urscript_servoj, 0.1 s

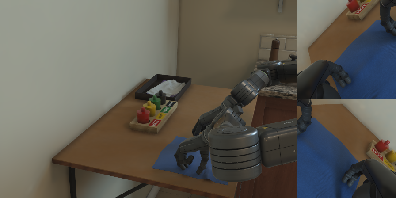R joints 70 38 -84 122 -145 81 -106, 431 -76 915, 3 1 -100, 98 19 3, 35, tips 15 23 124, 23 73 125, 6 73 125, -9 40 66, -21 39 60. L joints 88 44 -105 124 39 -67 82, 432 113 915, 3 0 -100, -98 21 -3, 34, tips 14 -23 124, 24 -73 125, 6 -73 125, -10 -40 66, -21 -39 60. Torso joints 319. Base. Camera 180 1085 1531, 36 -86 -36, -92 -39 1
servoj([1.2167, 0.6636, -1.4680, 2.1306, -2.5348, 1.4106, -1.8464]) # right
rq_move(163) # right
set_thumb([0.015, 0.023, 0.124]) # right
set_index([0.023, 0.073, 0.125]) # right
set_middle([0.006, 0.073, 0.125]) # right
set_ring([-0.009, 0.040, 0.066]) # right
set_little([-0.021, 0.039, 0.060]) # right
servoj([1.5308, 0.7737, -1.8279, 2.1674, 0.6722, -1.1758, 1.4278]) # left
rq_move(163) # left
set_thumb([0.014, -0.023, 0.124]) # left
set_index([0.024, -0.073, 0.125]) # left
set_middle([0.006, -0.073, 0.125]) # left
set_ring([-0.010, -0.040, 0.066]) # left
set_little([-0.021, -0.039, 0.060]) # left
set_torso([0.319])
set_base([0.000, 0.000, 0.0000])

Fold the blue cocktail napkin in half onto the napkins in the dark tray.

servoj([1.2143, 0.6644, -1.4705, 2.1262, -2.5313, 1.4072, -1.8495]) # right
rq_move(181) # right
set_thumb([0.016, 0.031, 0.123]) # right
set_index([0.023, 0.069, 0.125]) # right
set_middle([0.006, 0.069, 0.125]) # right
set_ring([-0.009, 0.040, 0.065]) # right
set_little([-0.021, 0.039, 0.059]) # right
servoj([1.5283, 0.7736, -1.8302, 2.1672, 0.6722, -1.1763, 1.4273]) # left
rq_move(181) # left
set_thumb([0.016, -0.030, 0.123]) # left
set_index([0.023, -0.068, 0.125]) # left
set_middle([0.006, -0.069, 0.124]) # left
set_ring([-0.010, -0.040, 0.065]) # left
set_little([-0.021, -0.039, 0.059]) # left
set_base([0.000, 0.000, -0.0002])
